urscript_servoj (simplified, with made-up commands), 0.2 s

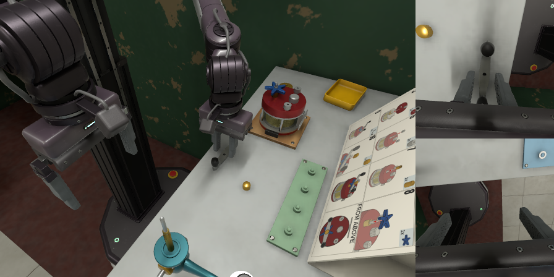R joints -49 -8 9 133 -14 -83 2, 209 -243 177, 0 0 -100, 0 -100 0, 110. L joints -6 10 -45 85 -10 -73 -35, 284 20 24, 0 0 -100, -100 0 0, 32. Torso joints 915. Base. Camera 485 -369 489, -39 60 -70, 86 51 -3
right: servoj([-0.8541, -0.1443, 0.1593, 2.3242, -0.2451, -1.4568, 0.0302])
right: rq_move(0)
left: servoj([-0.1081, 0.1827, -0.7811, 1.4776, -0.1761, -1.2684, -0.6069])
left: rq_move(181)
set_torso([0.915])
set_base([0.000, 0.000, 0.0000])

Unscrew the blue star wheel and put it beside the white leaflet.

left: servoj([-0.1367, 0.1573, -0.7632, 1.4844, -0.0648, -1.2781, -0.7425])
left: rq_move(109)
